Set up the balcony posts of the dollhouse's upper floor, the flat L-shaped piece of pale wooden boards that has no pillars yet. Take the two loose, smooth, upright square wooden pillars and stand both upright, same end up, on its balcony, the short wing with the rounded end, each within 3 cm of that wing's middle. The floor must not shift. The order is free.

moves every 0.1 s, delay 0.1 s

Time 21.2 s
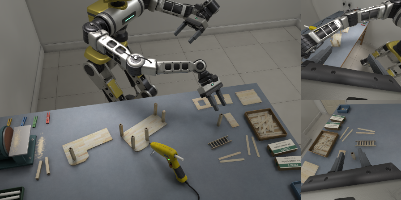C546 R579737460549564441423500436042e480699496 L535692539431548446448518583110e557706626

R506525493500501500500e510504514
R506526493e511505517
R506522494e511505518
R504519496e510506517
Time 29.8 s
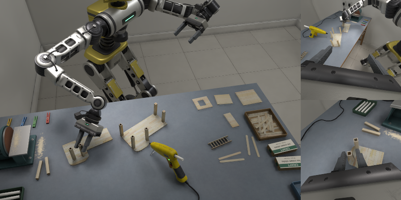C546 R421747413462564433413500550030e381686481 L535692539431548446448518583110e557706626

R514462523
R515462525
R514467524
R512476520
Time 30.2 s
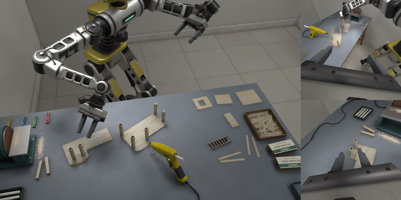C546 R427731423463564433413501549042e380685482 L535692539431548446448518583110e557706626

R508485513
R505491507
R502496503
hold
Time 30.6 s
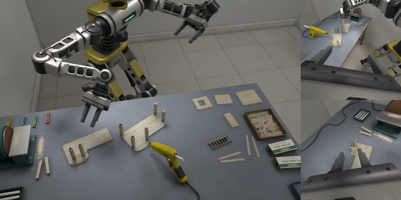C546 R430725428462564433413501550042e380685481 L535692539431548446448518583110e557706626

hold
hold
hold
hold
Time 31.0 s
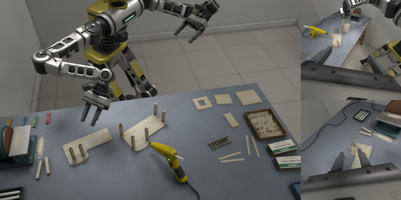C546 R430725428462564433413501550042e380685481 L535692539431548446448518583110e557706626

hold
hold
hold
hold
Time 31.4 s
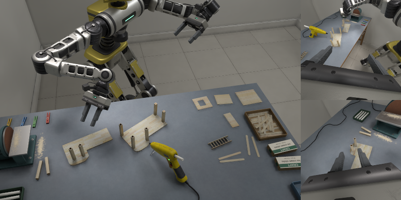C546 R430725428462564433413501550042e381685481 L535692539431548446448518583110e557706626

done
